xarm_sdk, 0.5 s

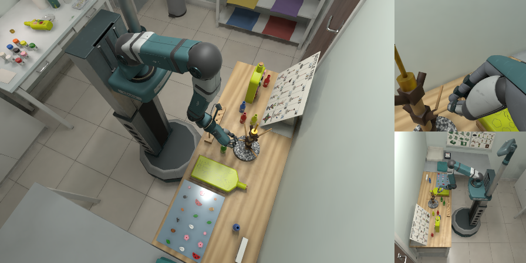R 517 -33 226, 57 42 -71, 63 -77 4, 0, tips 15 38 125, 21 50 125, 4 53 126. Base. Camera 550 -421 1163, -21 35 -91, 91 41 -6
arm.set_servo_cartesian([516.8, -33.2, 225.7, 176.5, -44.8, 41.8])
arm.set_gripper_position(0)
arm.move_thumb(15.3, 38.4, 124.5)
arm.move_index(20.9, 50.4, 125.4)
arm.move_middle(3.8, 53.4, 125.9)
base.move(0.0, 0.0, 0.0)

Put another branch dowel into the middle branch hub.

arm.set_servo_cartesian([524.0, -26.3, 216.6, 174.5, -44.8, 44.5])
arm.move_thumb(15.2, 41.0, 124.4)
arm.move_index(20.8, 49.1, 124.9)
arm.move_middle(4.0, 50.8, 124.8)
